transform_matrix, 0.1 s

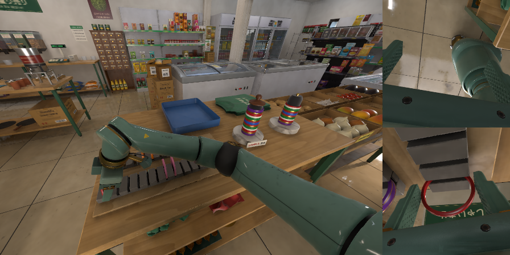R 527 139 46, 11 42 -90, -99 -2 -13, 71. L 433 379 230, -1 0 -100, 0 -100 0, 110. Base. Head -20 34. Camera 220 -30 420, 78 -28 -56, -34 -94 0
right matrix: 0.074 -0.992 0.106 0.527 -0.905 -0.022 0.424 0.139 -0.419 -0.128 -0.899 0.046; gripper: 0.071
left matrix: 1.000 0.001 -0.008 0.433 0.001 -1.000 -0.002 0.379 -0.008 0.002 -1.000 0.230; gripper: 0.110
base: 0.000 0.000 0.000
head: -0.343 0.591

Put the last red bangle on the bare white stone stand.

right matrix: 0.077 -0.991 0.108 0.527 -0.905 -0.024 0.425 0.139 -0.418 -0.130 -0.899 0.055; gripper: 0.063
left matrix: 1.000 0.001 -0.008 0.433 0.000 -1.000 -0.002 0.379 -0.008 0.002 -1.000 0.230
